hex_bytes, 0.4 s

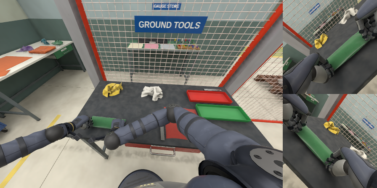R -157 606 279, -2 99 17, -14 -17 98, 0, tips 16 43 124, 25 54 126, 4 51 125, -13 54 122, -29 54 110. L -347 607 303, 5 98 17, -27 18 -95, 0, tips 15 -41 124, 21 -53 126, 4 -53 125, -13 -54 122, -28 -54 110. Base. Head -15 45. Camera 1479, 0 71 71, 100 0 0

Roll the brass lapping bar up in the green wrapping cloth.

8057AA7E6800800800B197F474281F7F28A68068028537F480984D7F880E8527F48048527E7800800800B2F7F38C081980875B80A7FC77980C8097B97F27FF78E7F7800800800800800
